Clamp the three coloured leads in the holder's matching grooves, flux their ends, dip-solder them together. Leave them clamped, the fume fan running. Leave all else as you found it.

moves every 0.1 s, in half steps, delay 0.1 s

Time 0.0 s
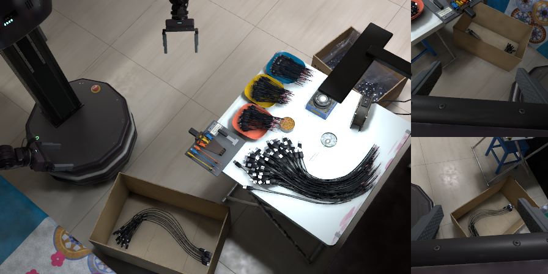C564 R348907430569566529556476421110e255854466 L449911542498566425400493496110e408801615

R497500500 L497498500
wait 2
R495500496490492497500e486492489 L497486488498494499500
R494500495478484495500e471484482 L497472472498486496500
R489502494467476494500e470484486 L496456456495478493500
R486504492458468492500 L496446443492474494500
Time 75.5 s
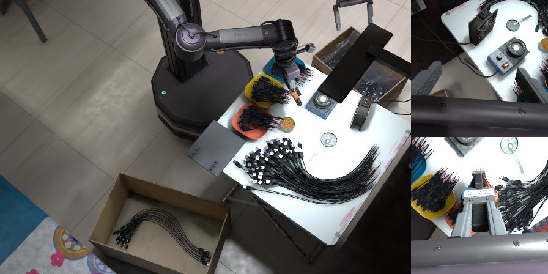C564 R552888488520598491539483409021e469805474 L615885544514572432402500480110e554838646

R519504525486468492500
R520504526487470490500
R519504525489470491500
R520504523488468493500
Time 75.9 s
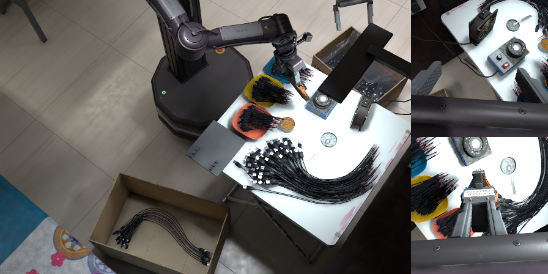C564 R557889493528595487558472423021e470805475 L615885544514572432402500480110e554838646

R520504523486468492500
R520504523486470492500
R519502521489472491500
R515502517491476493500
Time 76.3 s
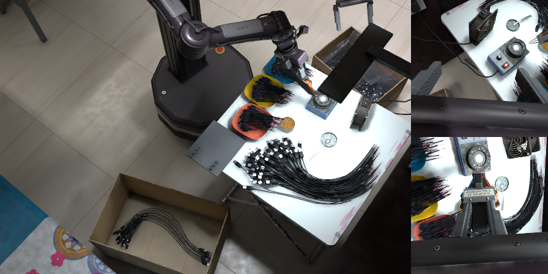C564 R562890498537592485571462441021e472804476 L615885544514572432402500480110e554838646

R510502510494482495500
R507500508495488496500
hold
hold
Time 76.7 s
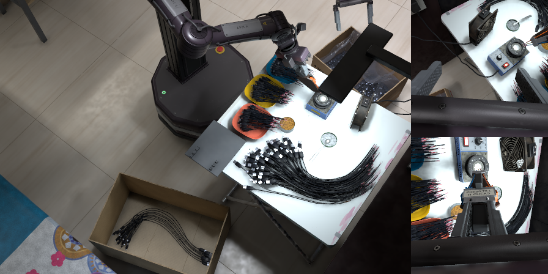C564 R564891500541590486576458450021e472803476 L615885544514572432402500480110e554838646

hold
hold
hold
hold
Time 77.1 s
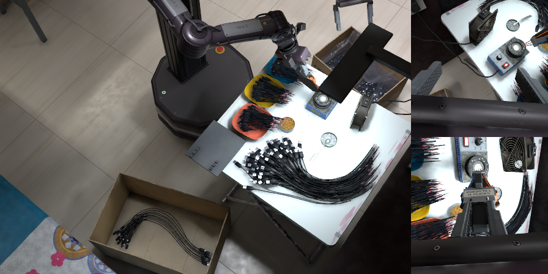C564 R564891500541590486576458450021e472803476 L615885544514572432402500480110e554838646

hold
hold
hold
hold
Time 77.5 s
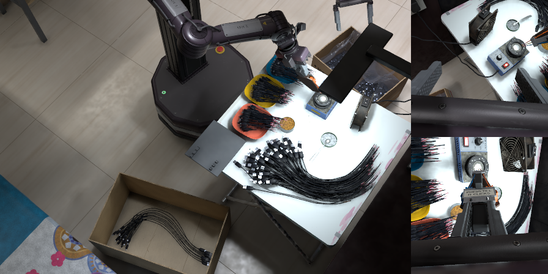C564 R564891500541590486576458450021e472803476 L615885544514572432402500480110e554838646

hold
hold
hold
hold
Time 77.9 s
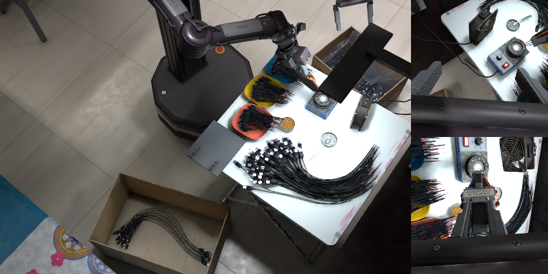C564 R564891500541590486576458450021e472804476 L615885544514572432402500480110e554838646

hold
hold
hold
hold
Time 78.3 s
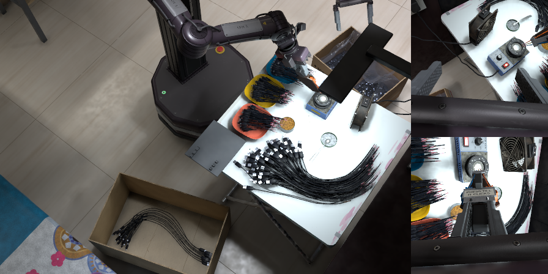C564 R564891500541590486576458450021e472804476 L615885544514572432402500480110e554838646

hold
hold
hold
hold
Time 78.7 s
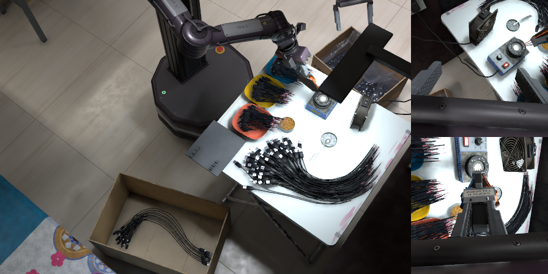C564 R564891500541590486576458450021e472804476 L615885544514572432402500480110e554838646

hold
hold
hold
hold
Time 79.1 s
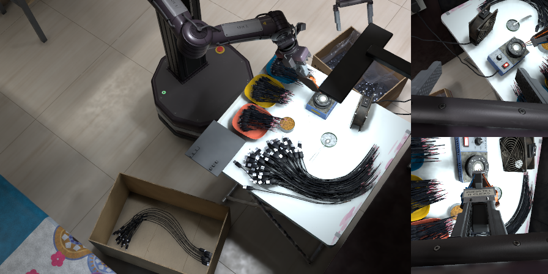C564 R564891500541590486576458450021e472804476 L615885544514572432402500480110e554838646

hold
hold
hold
hold
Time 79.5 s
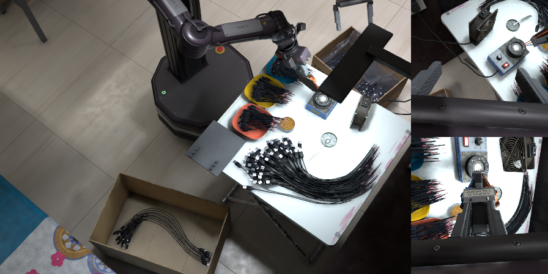C564 R564891500541590486576458450021e472804476 L615885544514572432402500480110e554838646

hold
hold
hold
hold
